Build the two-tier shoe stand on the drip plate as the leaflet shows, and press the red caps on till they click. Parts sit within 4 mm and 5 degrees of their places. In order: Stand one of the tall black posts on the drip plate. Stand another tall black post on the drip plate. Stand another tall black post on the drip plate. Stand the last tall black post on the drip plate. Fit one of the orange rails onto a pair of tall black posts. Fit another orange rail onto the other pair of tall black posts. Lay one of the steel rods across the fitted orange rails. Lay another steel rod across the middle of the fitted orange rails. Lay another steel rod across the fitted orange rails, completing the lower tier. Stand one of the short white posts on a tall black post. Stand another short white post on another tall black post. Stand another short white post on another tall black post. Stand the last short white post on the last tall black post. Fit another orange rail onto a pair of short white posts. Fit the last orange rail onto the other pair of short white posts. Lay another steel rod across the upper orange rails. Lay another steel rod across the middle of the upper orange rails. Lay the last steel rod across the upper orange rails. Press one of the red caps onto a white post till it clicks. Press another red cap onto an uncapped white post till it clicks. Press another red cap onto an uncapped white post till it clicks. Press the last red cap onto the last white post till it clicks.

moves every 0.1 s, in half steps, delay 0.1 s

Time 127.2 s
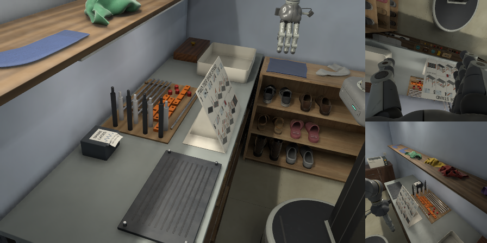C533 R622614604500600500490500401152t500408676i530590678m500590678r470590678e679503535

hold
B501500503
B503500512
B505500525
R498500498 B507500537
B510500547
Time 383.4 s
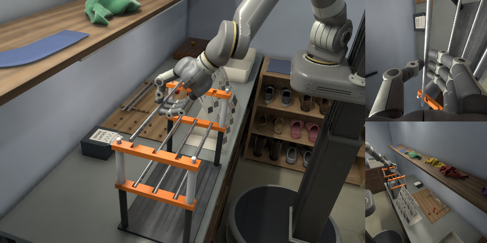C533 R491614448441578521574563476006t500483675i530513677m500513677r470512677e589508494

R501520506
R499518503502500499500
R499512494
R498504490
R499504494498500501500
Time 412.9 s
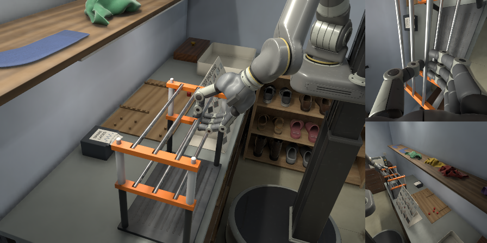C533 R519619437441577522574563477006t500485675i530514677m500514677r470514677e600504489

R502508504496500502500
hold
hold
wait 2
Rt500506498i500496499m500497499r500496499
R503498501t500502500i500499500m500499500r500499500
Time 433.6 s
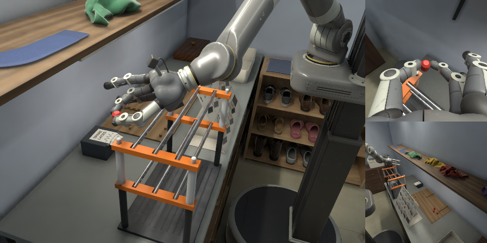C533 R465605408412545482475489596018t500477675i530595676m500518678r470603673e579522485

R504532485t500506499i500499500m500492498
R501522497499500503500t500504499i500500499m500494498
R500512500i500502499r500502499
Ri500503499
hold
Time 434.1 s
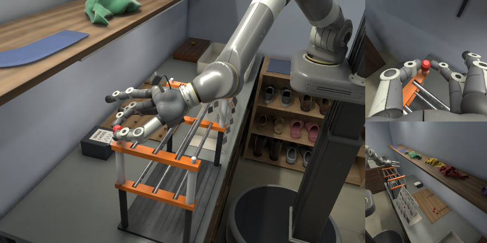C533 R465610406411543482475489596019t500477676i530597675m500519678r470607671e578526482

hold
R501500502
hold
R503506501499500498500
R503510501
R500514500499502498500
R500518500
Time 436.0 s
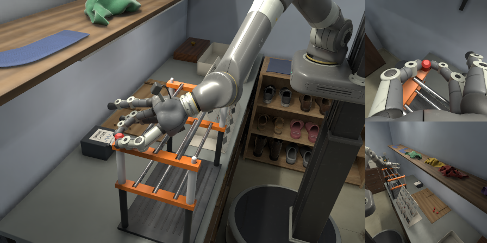C533 R465617406412543482476490597015t500480674i530600674m500518677r470608670e576529481

R501532502t500536480i500496502
R501538502i500497501m500445461r500496502
R501544502r500495503
R501540502r500494503
Rr500495503
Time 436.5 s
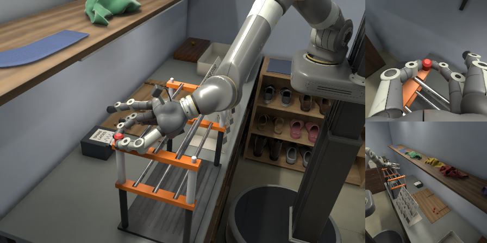C533 R465618406411542482476491597014t500481673i530595676m500519677r470605672e576531480

R501540502
Rr500496502
hold
hold
R501520502t500533483i500499501m500447464r500498501
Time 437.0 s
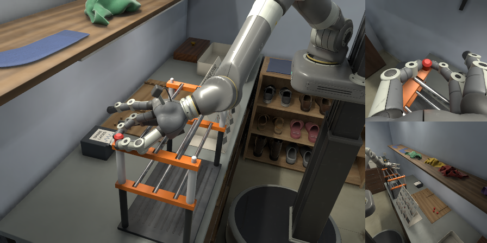C533 R465618406411542482476491597014t500481673i530595676m500519677r470598675e576531480

R501504502t500528487i500498501m500452471r500497501
R501498502t500524490i500494503m500459477r500495502
R501494502t500519493i500491504m500466483r500492504
R501492502t500514495i500491503m500474488r500491504
R498490501t500509497m500483493
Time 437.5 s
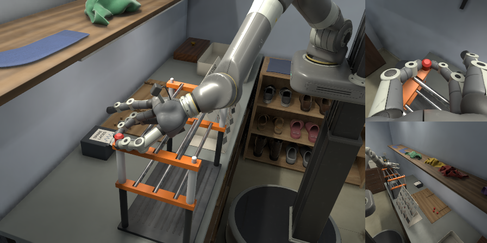C533 R466617406412544482476491597015t500480674i530589679m500518678r470592678e576529481

R500492500t500509497i500501499m500484494r500500499
Ri500506498
Ri500507497r500505498
Ri500506498r500504498
Rr500503499
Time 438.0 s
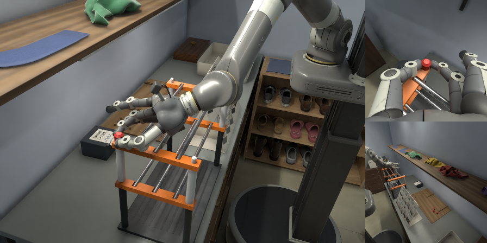C533 R465616406412544482476490597016t500479675i530590678m500518678r470591678e577528481

R501494502i500503499r500502499
R501492502
hold
R500498500t500508497m500486495
Rt500505499m500492497
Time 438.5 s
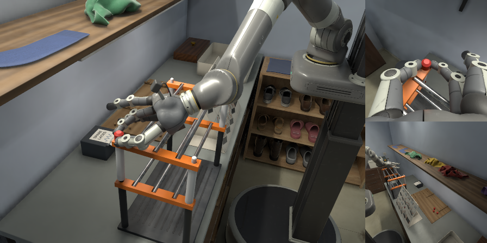C533 R466615406412544482476490597016t500479675i530594677m500518678r470594677e577528481

Rt500504499m500493498
R501500502t500503499i500501500m500495498r500501500
R501508502t500502499m500498499
R501514502t500500499i500499500m500501500r500499500
R503510501t500498500i500499500m500501500r500499500
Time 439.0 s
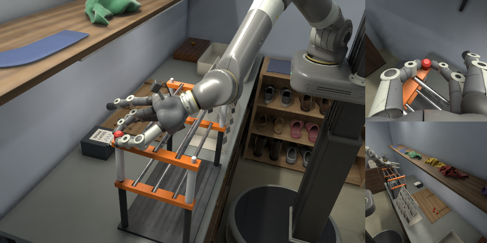C533 R465617406412544482476490597019t500478675i530595677m500520678r470595677e577529481

R505500502t500497500m500502500
R517492504t500496500m500504500
R531486506t500490500i500514493m500510499r500515493
R543480509t500493501i500517491m500508500r500517491
R548474516i500517491r500517490
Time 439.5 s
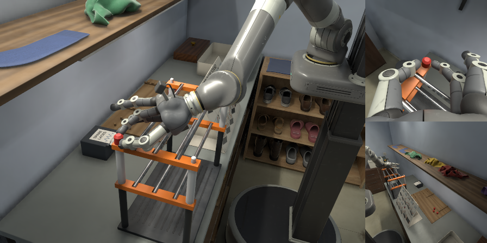C533 R470615407412544482476490596032t500471675i530600674m500527678r470601674e580524482

R550474530i500516489m500502500r500515490
R549474546499500498500t500499500i500515489r500515489
R541476569i500511491r500511491
R532480588499498498500
R523488601498498496500i500502498r500503497
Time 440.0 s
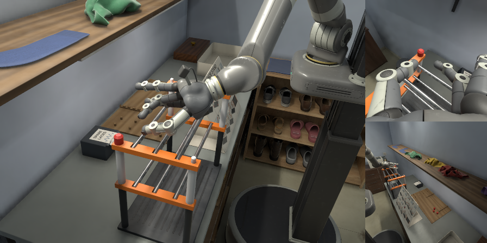C533 R483608419412544481475491596038t500468676i530623659m500530678r470622660e588509492

R514492607498498496500i500504496r500503497
R509496610498498496500r500503497
R506496609500498496500r500503497
R504498609500498496500
R503500610498498496500r500503497
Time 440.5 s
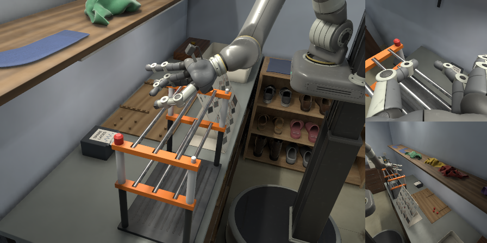C533 R486606448414546478472493596039t500468676i530621660m500530678r470619662e593498510

R500502609498498496500
R500502609r500503497
R501502607499498498500r500503497
R501502607498498496500r500503497
R500504609498498496500
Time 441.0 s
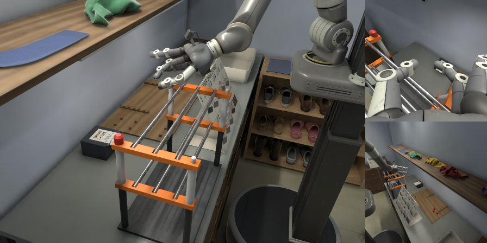C533 R487607478416548476470495595039t500468676i530621660m500530678r470617664e596494526

R499506607499498498500
R501510607498496496500
R503512606r500506495
R505518607501498497500
R508524603501496497500
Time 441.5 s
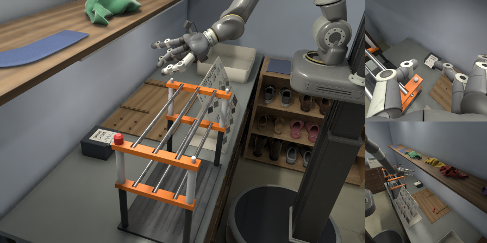C533 R488609508418550474468497595039t500468676i530621660m500530678r470616664e598493542

R508530602r500505496
R508534603500498500500r500505496
R509538601502498499500r500505496e484518553
R511540600502496499500r500504496e484522553
R510540598r500503497e484526557
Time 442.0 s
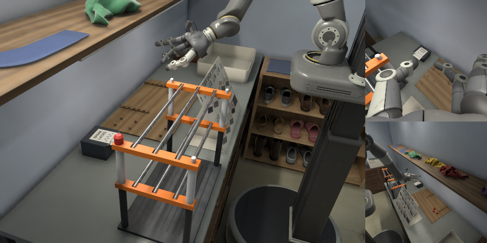C533 R490618536419551472465496594039t500468676i530621660m500530678r470622659e594498557

R510542598501498497500e485528561
R512544597501498497500e485530561
R512544597502498499500e487534560
R512544597502498499500e489538559
R513544599502498499500e491540559
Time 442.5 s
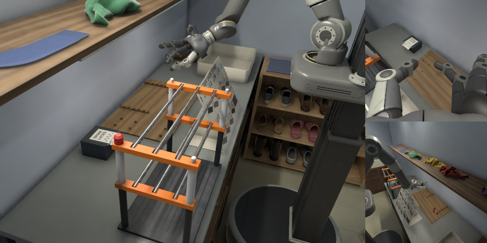C533 R493630563420553470462496593039t500468676i530621660m500530678r470624657e591506574

R513544595502496499500e490542557
R513546595e492544556
R513548595503498501500e492548556
R513550595e494552555
R515550594e495554553
